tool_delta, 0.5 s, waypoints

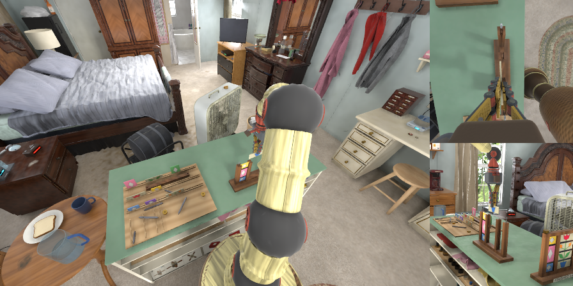R 241 669 638, 6 100 3, 40 1 -92, 3. Base. Camera 950, 0 69 72, 100 0 0

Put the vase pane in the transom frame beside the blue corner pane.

R512504504500502500497 B500500500
